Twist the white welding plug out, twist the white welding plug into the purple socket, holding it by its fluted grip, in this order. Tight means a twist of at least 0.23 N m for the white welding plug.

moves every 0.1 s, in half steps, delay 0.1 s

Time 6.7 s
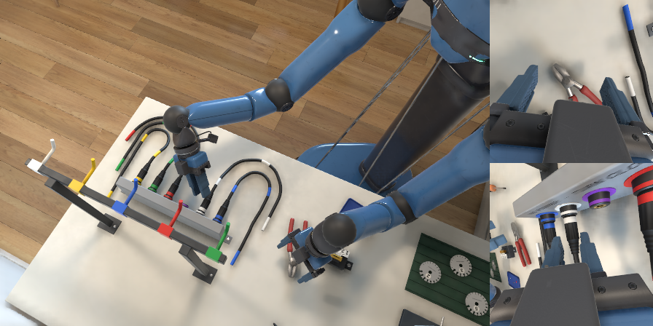C567 R468756331526572435426558535027e524729402 L530757285463591483451496587094e609751323

R510528473495500487500
R510522481494500485500
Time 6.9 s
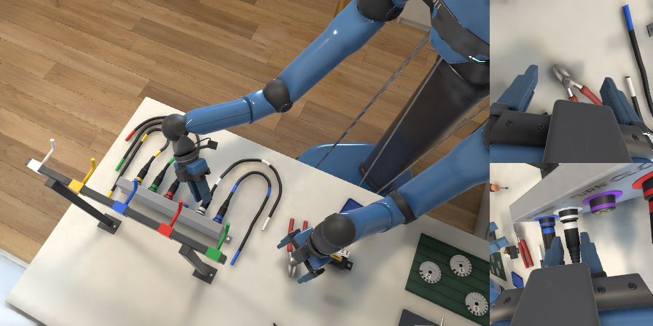C567 R468758328529570434428561534027e523729401 L530757285463591483451496587094e609751322

R507514484494500485500
R504508491494500490500
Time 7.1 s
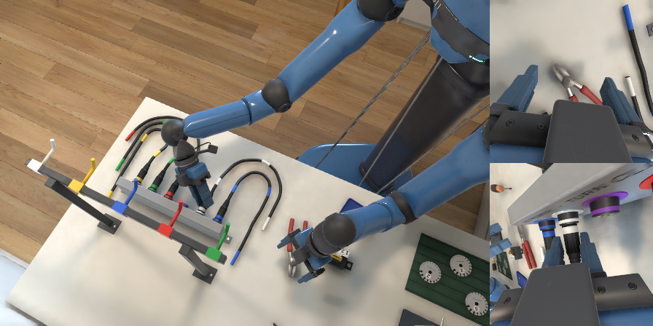C567 R469760326533566433432566532027e522727400 L530757285463591483451496587094e609751323

R504504495496500493500
R502502499
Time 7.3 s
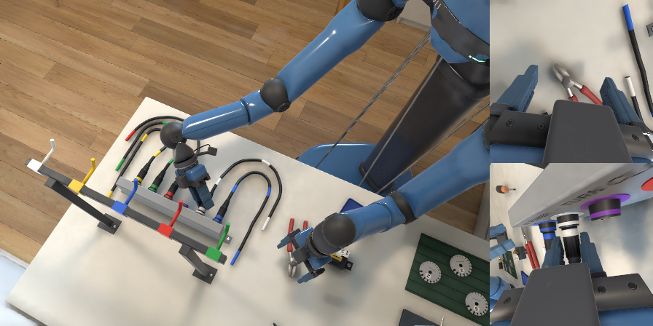C567 R470761325535564431435569530027e521726400 L530757285463591483451496587094e609751323

R500500500499500498500
hold
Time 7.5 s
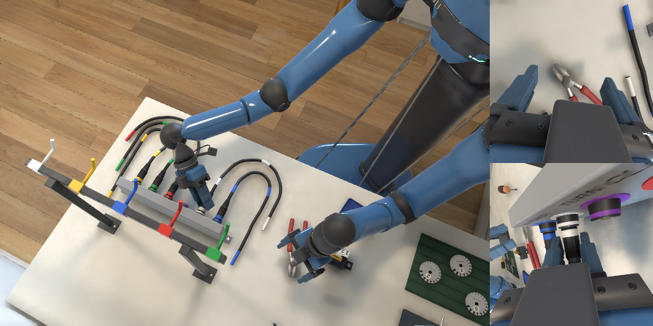C567 R470761325536563431435570530027e521726400 L530757285463591483451496587094e609751323

R500500500500500500473
hold
hold
